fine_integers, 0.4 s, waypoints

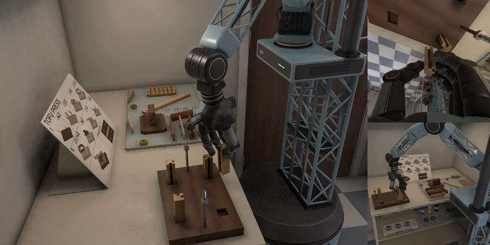R 513 500 148, -20 -8 -98, 33 -94 1, 22, tips 0 -23 176, 30 21 178, 0 23 178, -30 21 178. Camera 752 1290 687, -13 -87 -48, -98 18 -4
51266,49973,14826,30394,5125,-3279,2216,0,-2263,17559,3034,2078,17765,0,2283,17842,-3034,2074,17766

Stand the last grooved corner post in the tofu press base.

54078,59609,14063,31087,1528,-3262,789,0,-1980,17469,3034,2077,17779,0,1893,17742,-3034,2076,17780
